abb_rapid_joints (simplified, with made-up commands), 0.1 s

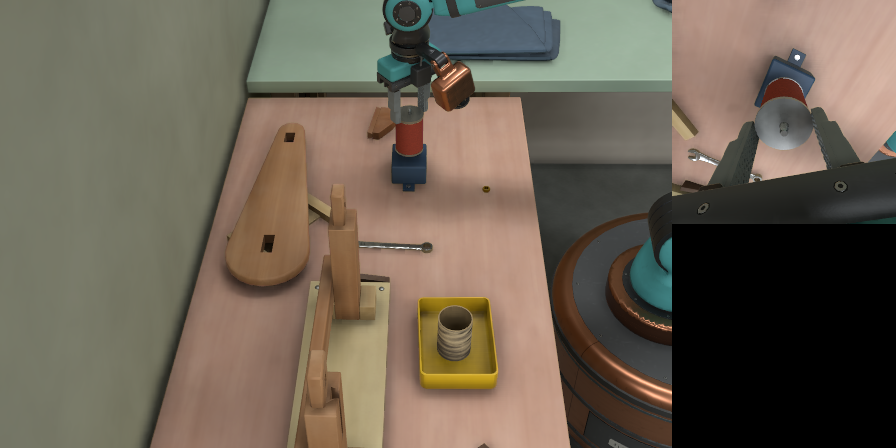R joints 15 -3 108 0 75 -131, 599 -145 149, 0 0 -100, -90 -45 0, 53. Camera 834 1129 1050, -5 -74 -67, -99 12 -6
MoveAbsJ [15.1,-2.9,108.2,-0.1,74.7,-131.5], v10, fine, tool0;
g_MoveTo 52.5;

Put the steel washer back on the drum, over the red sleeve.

MoveAbsJ [15.2,-3.0,108.3,0.3,74.4,-132.2], v20, fine, tool0;
g_MoveTo 67.5;
